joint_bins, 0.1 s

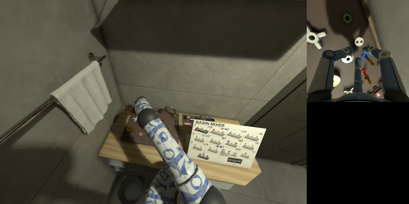R joints -49 70 -27 63 20 35 84, 636 346 56, 36 0 -93, 51 -84 19, 27, tips 0 -22 147, 19 11 147, -18 11 147. Torso joints 528. Base. Camera 20 166 835, 70 13 -71, 18 -98 0

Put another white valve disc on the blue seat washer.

127 131 126 123 129 130 133 50 128 128 128 128 128 128 128 128 128 128 128 128 128
